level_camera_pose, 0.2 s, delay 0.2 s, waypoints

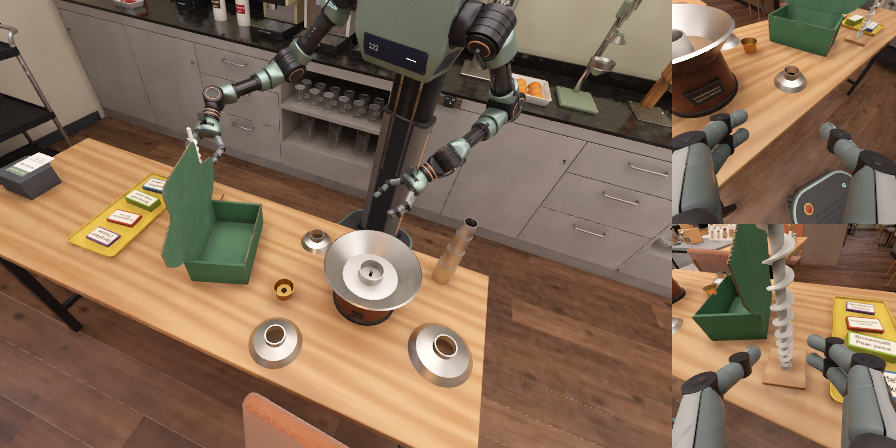R -388 670 916, 0 47 -88, -100 0 0, 51, tips 0 -35 146, 12 33 147, -12 33 147. L 223 689 775, -75 58 -33, -40 0 92, 80, tips 0 49 146, 12 -47 147, -12 -47 147. Base. Camera 814, 6 72 69, 100 -9 0
R403667479500547412400500500051t500500500i500500500m500500500 L556672444425558467460500592080t500500500i500500500m500500500 B500500500

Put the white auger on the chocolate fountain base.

R403672469500548412400500500037t500510498i500491499m500491499 L556673444425558467460500592080
